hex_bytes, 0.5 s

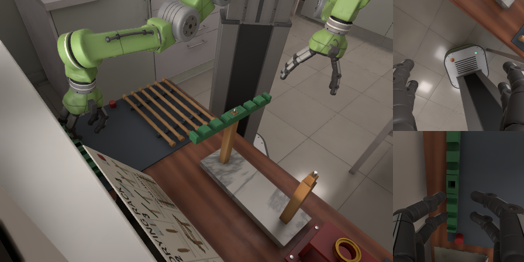R -289 551 522, -21 98 -1, 70 16 69, 36, tips 18 -26 147, 18 26 147, -18 26 147, -18 -25 147. L 357 438 648, -12 99 -7, -95 -10 30, 126, tips 18 74 147, 18 -74 147, -18 -74 147, -18 74 147. Base. Camera 652, 4 72 69, 100 -5 0

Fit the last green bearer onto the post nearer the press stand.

91170897B8BE6B88B5B7F800800800800800800800800800800800800802809800800800800000800800800800800800800800800800800800800800800
